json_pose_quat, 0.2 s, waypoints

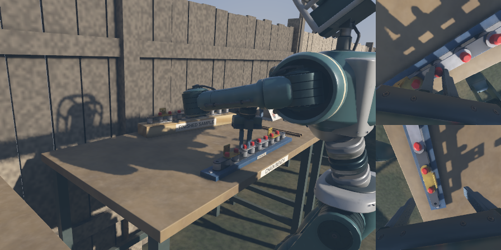R 368 -332 142, -1 0 -100, 100 1 -1, 110. L 338 -27 69, 0 0 -100, -71 -71 0, 18. Base. Camera -188 912 417, 65 -72 -25, -74 -67 3
{"right": {"position": [0.368, -0.332, 0.142], "rotation": [0.003, -0.704, -0.710, 0.004], "gripper": 0.110}, "left": {"position": [0.338, -0.027, 0.069], "rotation": [0.000, 0.923, -0.384, 0.002], "gripper": 0.018}, "base": [0.000, 0.000, 0.000]}

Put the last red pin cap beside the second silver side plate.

{"right": {"position": [0.368, -0.331, 0.142]}, "left": {"position": [0.338, -0.027, 0.068], "gripper": 0.033}}
